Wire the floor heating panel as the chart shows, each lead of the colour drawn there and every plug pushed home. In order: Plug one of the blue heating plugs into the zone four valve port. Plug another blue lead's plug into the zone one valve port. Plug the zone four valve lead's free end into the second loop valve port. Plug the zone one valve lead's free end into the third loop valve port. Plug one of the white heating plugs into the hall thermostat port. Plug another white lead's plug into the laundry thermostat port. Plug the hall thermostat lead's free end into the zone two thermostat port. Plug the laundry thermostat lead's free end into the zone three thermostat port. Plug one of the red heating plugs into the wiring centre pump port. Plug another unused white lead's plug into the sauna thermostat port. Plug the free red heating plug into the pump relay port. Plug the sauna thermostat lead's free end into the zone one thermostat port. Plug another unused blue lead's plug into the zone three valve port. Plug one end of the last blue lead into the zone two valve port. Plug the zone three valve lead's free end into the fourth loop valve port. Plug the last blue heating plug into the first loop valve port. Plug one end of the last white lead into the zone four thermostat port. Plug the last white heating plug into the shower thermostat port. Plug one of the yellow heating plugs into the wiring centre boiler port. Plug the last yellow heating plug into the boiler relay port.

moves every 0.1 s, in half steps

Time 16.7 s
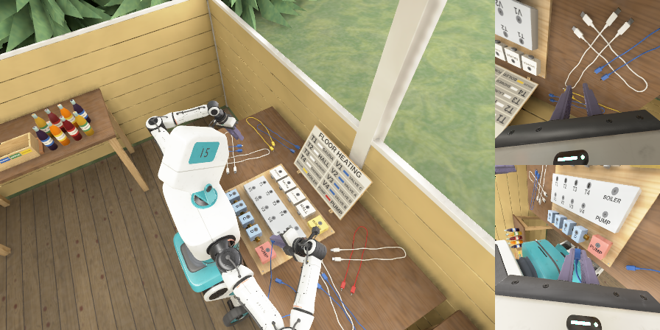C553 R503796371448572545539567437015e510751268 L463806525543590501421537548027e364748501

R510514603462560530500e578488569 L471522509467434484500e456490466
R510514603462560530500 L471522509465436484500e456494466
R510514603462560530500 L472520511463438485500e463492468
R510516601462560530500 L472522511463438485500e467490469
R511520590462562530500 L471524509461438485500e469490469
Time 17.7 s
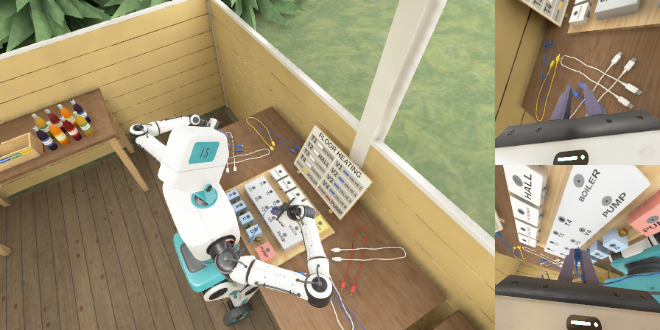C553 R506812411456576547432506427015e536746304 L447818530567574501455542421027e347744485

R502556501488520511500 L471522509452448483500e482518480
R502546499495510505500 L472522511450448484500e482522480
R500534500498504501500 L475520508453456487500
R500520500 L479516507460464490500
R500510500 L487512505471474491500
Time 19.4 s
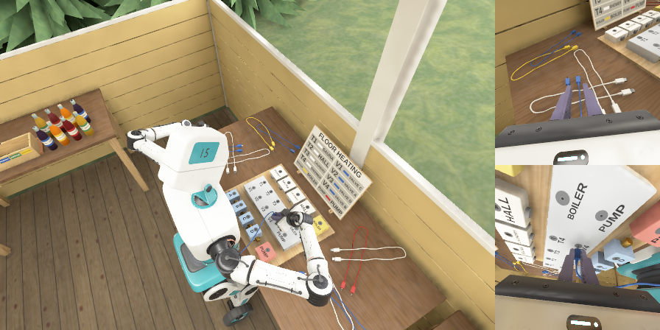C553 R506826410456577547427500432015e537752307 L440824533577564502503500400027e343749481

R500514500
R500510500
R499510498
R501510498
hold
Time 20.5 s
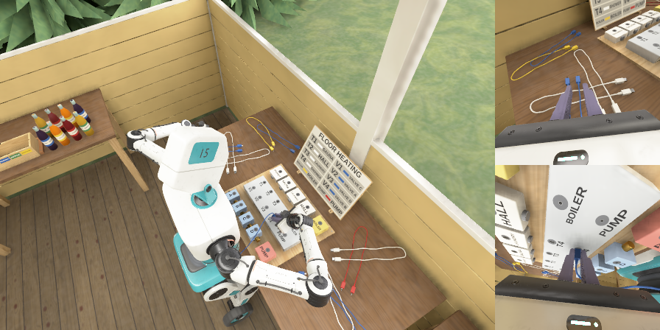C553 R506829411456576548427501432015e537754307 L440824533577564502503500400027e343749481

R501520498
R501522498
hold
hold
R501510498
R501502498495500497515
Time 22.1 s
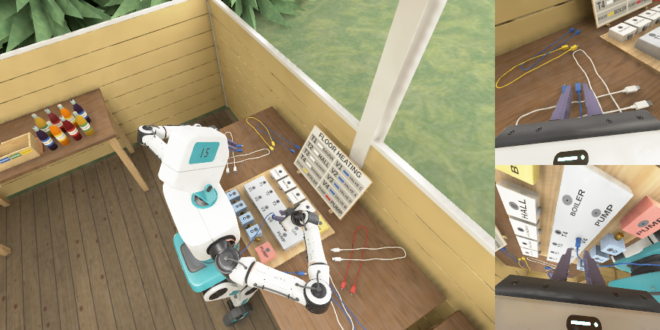C553 R511812405457577547427501432030e534748300 L455835533577564501501499400027e352752491

R540408463496502499500 L537542501
R552422454493504496500 L518534499
R568444443488506493500e479468468 L508524500
R582462433483508492500 L504516501500500500473
R593474427481510490500
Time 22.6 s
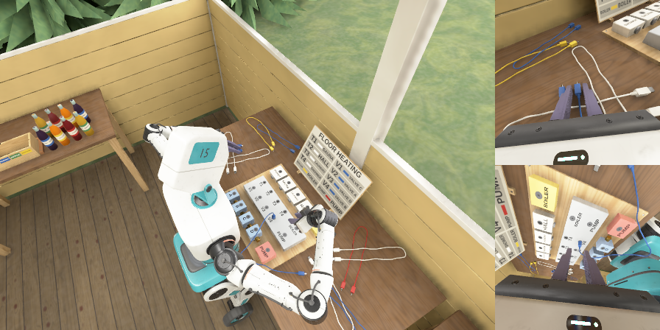C553 R529794390464584541423498437030e529740291 L459842533577564501502500400027e358755497

R598482423481512489500 L500504500501500502500
R598484423481512489500
R600484423482512486500
R600484423482512486500
R598486423482514486500e499482502
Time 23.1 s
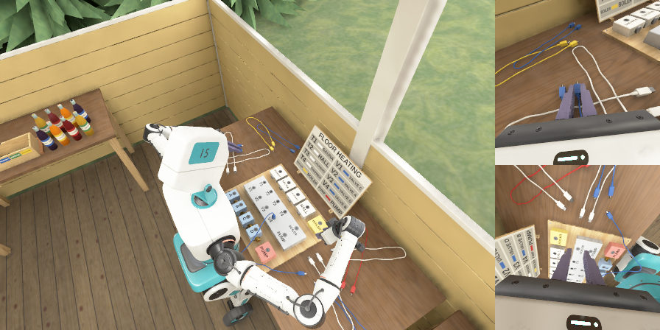C553 R556789368479593530416498447030e526738288 L459842534577564502502500400015e358755497

R590486431482512486500
R576488441484510488500
R555494459490508492500
R537498474493504496500
R517500487495502497500
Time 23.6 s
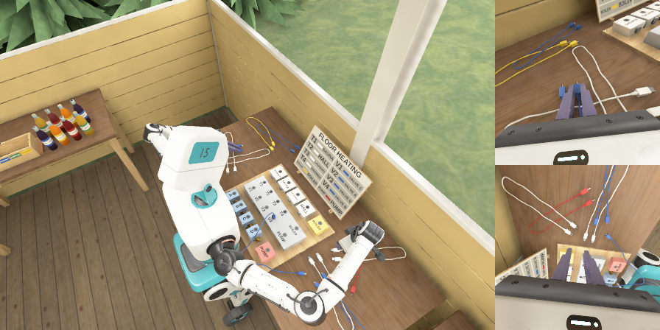C553 R572786356487597522412499453030e527735289 L459842534577564502502500400015e358755497

hold
R500502500499500498500
hold
R502500501
hold
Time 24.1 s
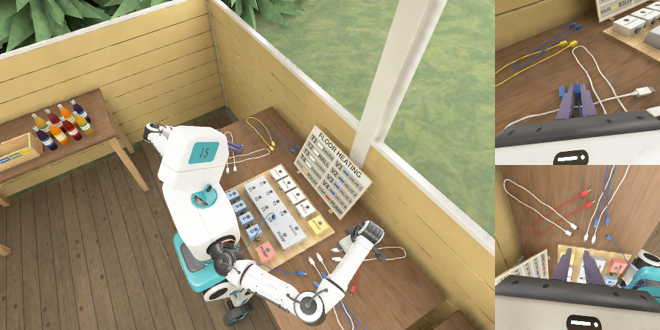C553 R572786356488597522412500453030e527735289 L459842534577564502502500400015e358755497

hold
hold
R488508501495498497514 L499496498
R471520499489496490500 L501484498501502502500
R450534497483492484500 L501466496504506501500
R429548496476490477500 L500452494511512501500
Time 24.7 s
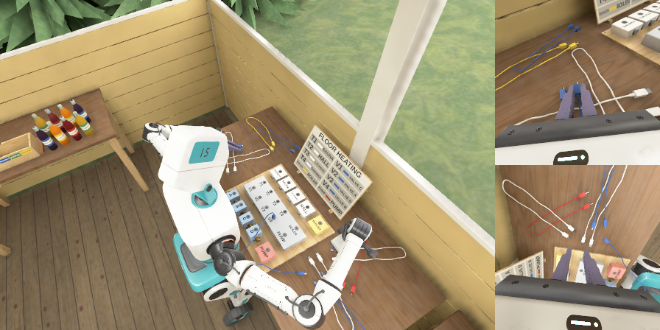C553 R566791356495599514414503450030e525735286 L460838533576565501500501400015e357753496

R410560496466488474500 L502438493517522504500
R398568497462484473500 L505428488525534508500
R394574496460482473500e523482540 L504426484532544510500e489492490
R393572495460484473500 L504428483537552509500
R404564496463486477500 L506428482539558506500
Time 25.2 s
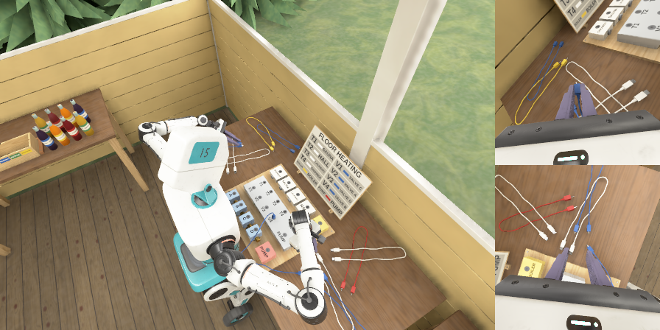C553 R539809354523595480423505437044e529733294 L460819530570571493465526410015e354750493

R418556496467490484500 L505430480539562506500
R441540497477494490500 L507430478536564505500
R463524499486496493500 L507430478533564502500
R481512499 L508436473533564500500
L510446468532566498500
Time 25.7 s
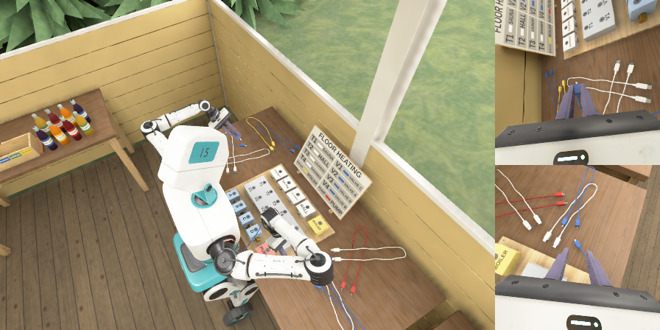C553 R524819353535586464428501431044e537733318 L462800524559578480422548460015e358750497

R500500500501500502500 L512462460531566494500
L514476451531566492500
L516490442529568491500
L516502436528568489500
L518508433527566485500
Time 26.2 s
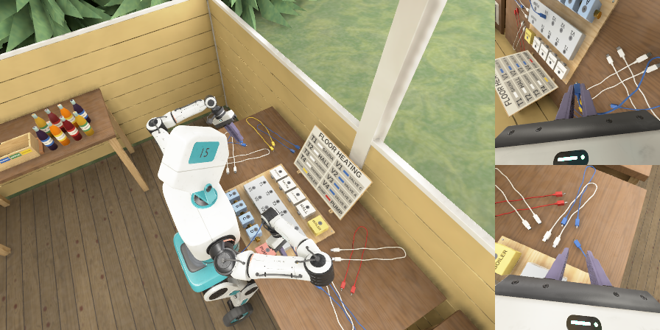C553 R524819353535587464428500431044e537733317 L466794509549582469423557528015e365750502

L519510431525566483500
L519510431523568484500
L519510431522568482500
L519510431522566480500
L517510431519566479500
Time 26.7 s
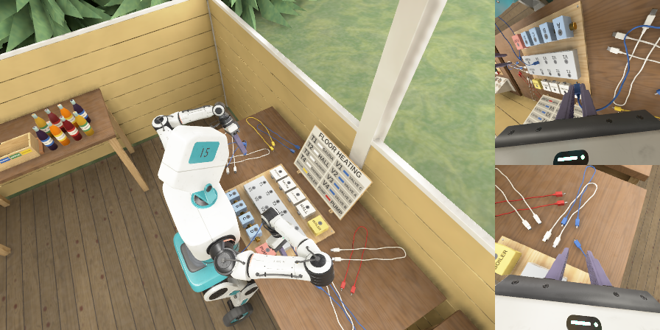C553 R525819353535587464428500431044e537733317 L471797490539583460468553578015e371751506

L517510431519568477500
L519510431516568475500
L519510431514566474500
L518510433513566472500
L516510436513566470500
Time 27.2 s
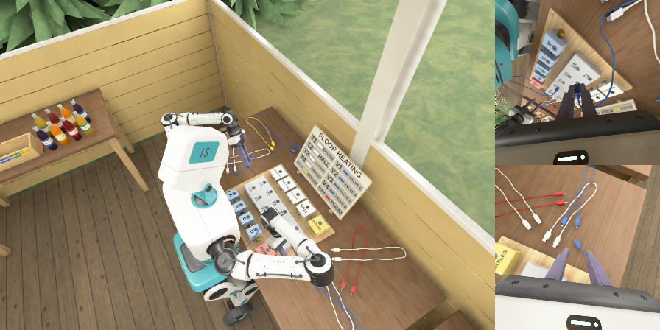C553 R524819353535587464428500431044e537733317 L477800471530582450535539585015e382752510

Re500502500 L517512440511566470500e547500513
Re499494502 L514518449508566469500e544500511
L511524462506566467500e539506508
L506536476504560468500
L505544486503554470500
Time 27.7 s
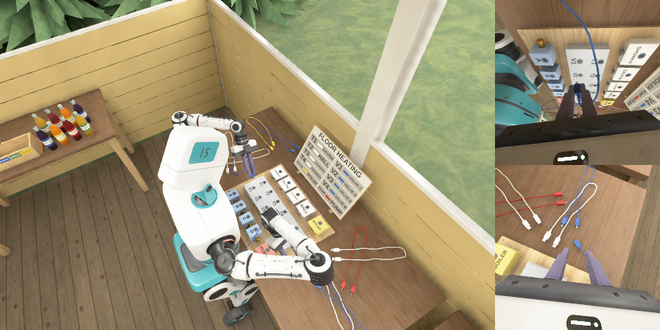C553 R524819353535587464428500431044e537732318 L480806459519578441587515548015e393753513

L503548495502542475500
L500552500501532481500
L498548501501520489500
L500542500502510493500
L501530502
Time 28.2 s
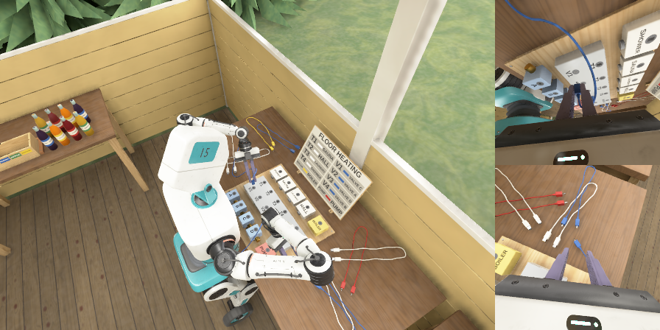C553 R525819353535587464428500431044e537732318 L481819458515576437597500522015e397758514

L500518500500500500500
L500510500
hold
hold
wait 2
L500504500
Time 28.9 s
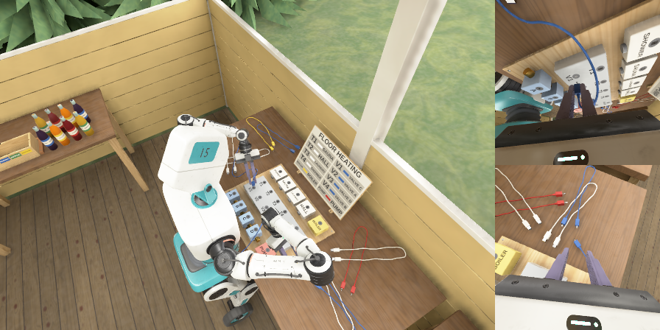C553 R524819353535587464428500431044e537733318 L480822458515576437597500522015e398759513

L501512502
L501518502
L499520502
L498518501
L500514500
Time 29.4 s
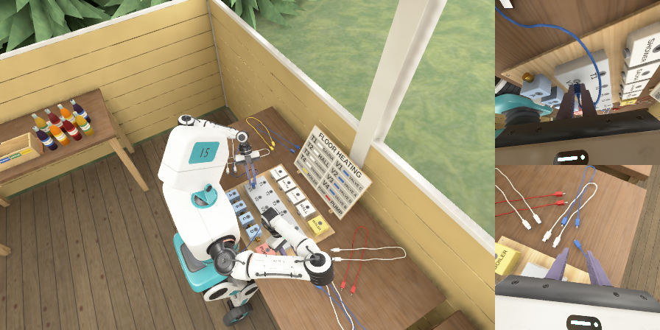C553 R524819353535587464428500431044e537733318 L480826458514576437597500522015e398760513

L502510499
L500510500
hold
hold
L500508500
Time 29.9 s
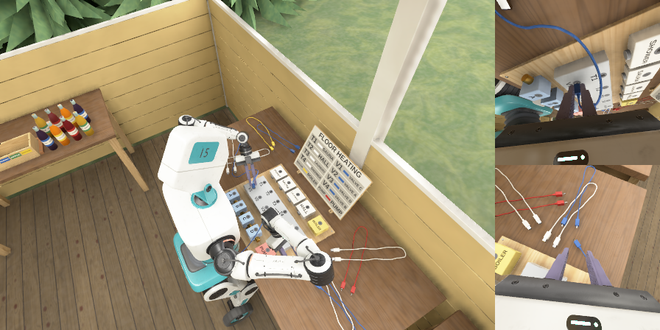C553 R524819353535587464428500431044e537733318 L480827458515576437597500522015e398760513

L500512500
L500518500
L500522500
L500520500
L501520502
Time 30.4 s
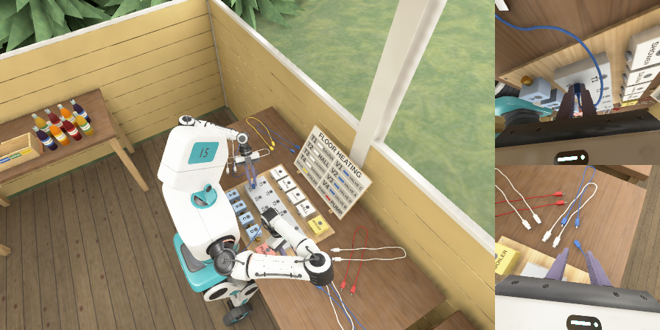C553 R524819353535587464428501431044e537732318 L480829458515576436598500522015e398761513

hold
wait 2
L501510502
L500502500504500501515e502492501
L500500500
hold
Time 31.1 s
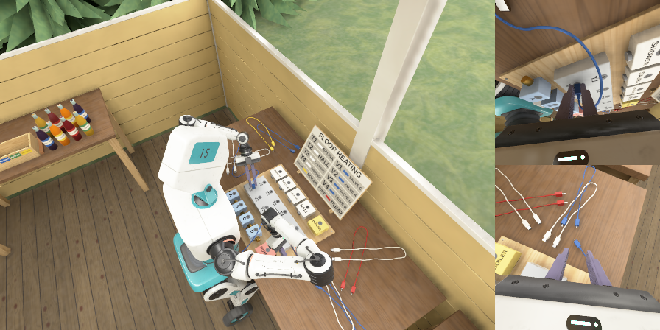C553 R525819353535587464428500431044e537733317 L480829458514577437598500522027e399760514

hold
R501502498499500498491 L501498502
R505512495497496497500 L500490506
R512526489494490491500e512542505 L499478511
R521546476488482485500e515576511 L495458520
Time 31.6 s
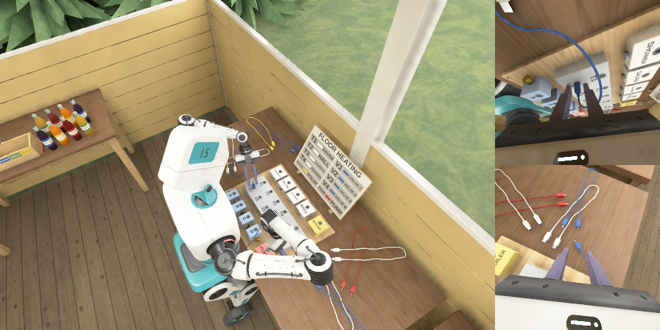C553 R526822352539585463430501428044e538737318 L480826460514577438597500522030e398759513

R527564468482478480500e515588517 L495436528
R527566468482478480500e508578523 L494414534
R526562475485480481500e505562519 L494402541501498502500
R520550482491488488500 L498406554507496504500
R512538489497494495500 L506418571512494507500
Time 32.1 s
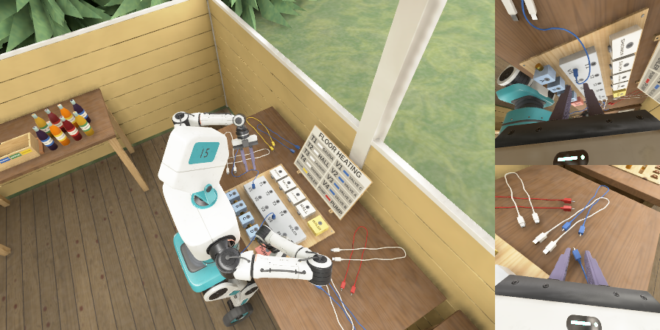C553 R533838345558571461444500417035e540756323 L479803471515579440597500524030e394753513

R505524497 L515438591519490510500
R502514499500500500500 L519456607526486512500
R502508501 L522468616530482513500
R503504503500500500465 L525472620532480510500e542472502
R503502503 L522476610531482508500
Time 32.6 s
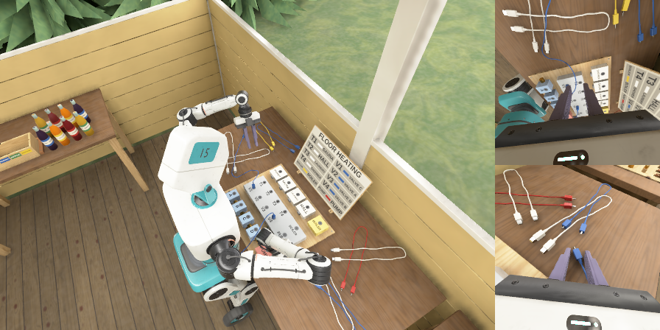C553 R534842344559570461445500417035e540758324 L484790500513591462592503538030e403747514

L518480594527484508500
L516488568520488505500
L511494543513494503500
L506498521507498502500
hold
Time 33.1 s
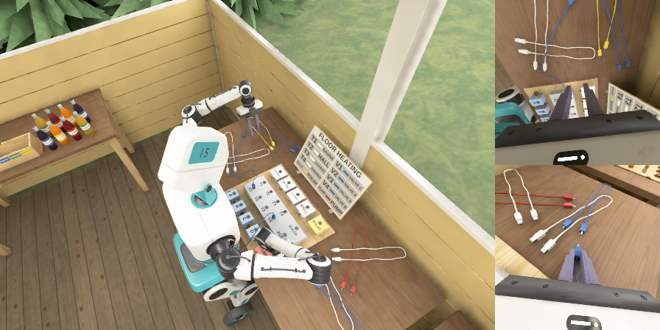C553 R534842345559570461445500417015e540758324 L486786516511597477589500547030e409744514

hold
hold
hold
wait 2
R502492499 L495508505507504496497
R501480502501500502500 L487518514515510494500
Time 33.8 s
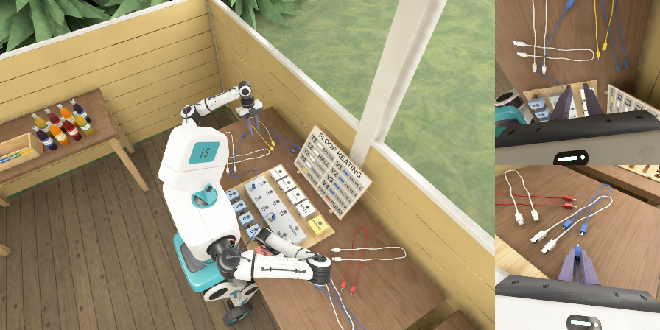C553 R534841345559571461445500417015e540757324 L486788517513597481589497545030e408744514

R497460503502500506500 L476532527527518491500
R492440508501498512500 L467546540541528489500
R488416516504498522500e491426457 L455556549551536489500
R483400523504496532500 L450564554558540491500
R476390529507494542500 L449568557561540495500
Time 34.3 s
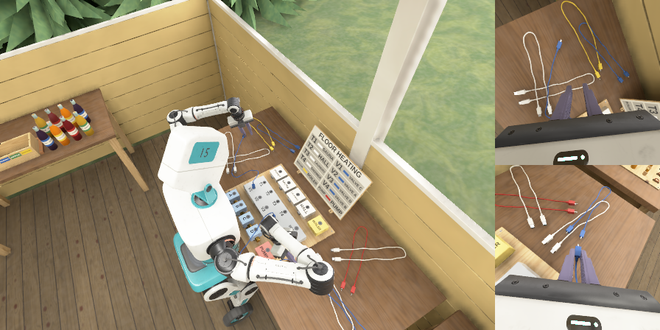C553 R531819349544583465448492415015e538742313 L475802530521596520597477509027e389749512

R472388534508494547500 L449566557562540499500
R465398542511492549500 L449566557565538504500
R458412552511490549500 L450564556564534508500
R449434565510490545500e499470521 L457556548558530510500
R441458575511492541500 L463548542550524510500
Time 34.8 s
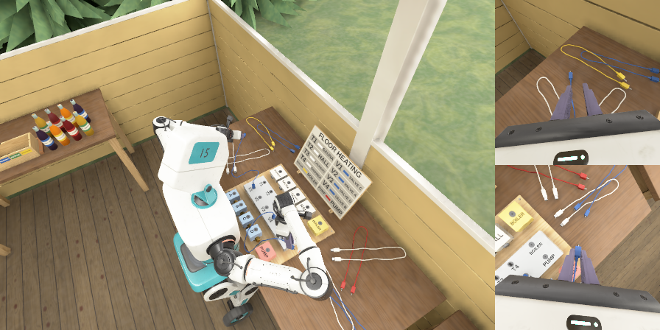C553 R519795363506597476462480410015e533729305 L461820543530573562593491466027e369752505

R431484586511492536500 L475534531535516507500
R425502594510492532500 L484520519522510505500
R422510599510492530500 L492508510511504503500
R421514601512492530500 L497502503504500501500
R421516601512492530500
